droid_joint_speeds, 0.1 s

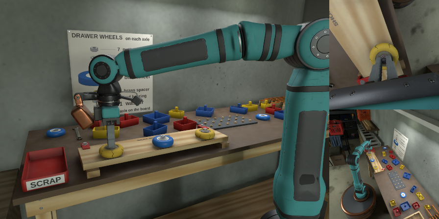R joints -48 -3 105 0 78 -24, 436 415 80, 0 0 -100, -95 31 0, 12. Base. Camera -185 670 345, 78 -58 -24, -59 -80 1

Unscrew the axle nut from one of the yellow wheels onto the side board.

[0.00, 0.00, 0.00, 0.00, -0.01, -1.93, 1.00, 0.000, 0.000, 0.00]
